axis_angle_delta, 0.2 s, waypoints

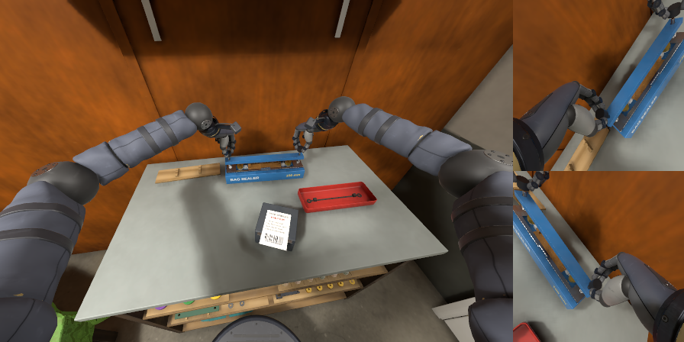R 709 -182 141, 1 2 -100, 86 52 1, 16, tips 15 31 124, 24 61 125, 6 62 126, -10 43 56, -22 42 51. L 678 111 142, 2 0 -100, -95 32 -2, 16, tips 16 -30 124, 24 -60 125, 7 -62 125, -10 -43 56, -22 -42 51. Base. Head 0 43. Camera 133 0 548, 73 0 -68, 0 -100 0

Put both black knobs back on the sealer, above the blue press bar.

right position: 0.0 -0.1 -0.2; rotation: 0.00 -1.00 -0.03 0.2; gripper: 0.1; thumb: 0.1 2.0 -0.7; index: -0.2 -0.9 -0.3; middle: -0.1 -1.1 -0.5; ring: 0.0 0.0 0.0; little: 0.0 0.0 0.0
left position: 0.0 0.0 -0.2; rotation: 0.72 -0.70 -0.04 0.3; gripper: 0.1; thumb: 0.1 -1.8 -0.6; index: -0.2 0.9 -0.3; middle: 0.0 0.9 -0.4; ring: 0.0 0.0 0.0; little: 0.0 0.0 0.0
base: 0.0 0.0 0.0
head: 0.1 0.0
